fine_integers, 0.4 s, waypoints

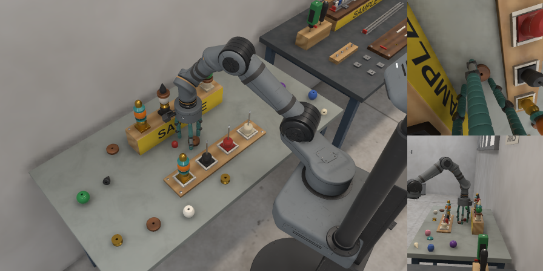R 593 1 866, 0 0 -100, -97 -24 0, 71. Base. Camera -16 763 2027, 38 -53 -76, -82 -58 0
59292,61,86629,-24712,19381,41,7106,0,0,0

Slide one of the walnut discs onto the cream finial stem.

59301,58,86513,-24701,19368,23,5105,-3,-11,0
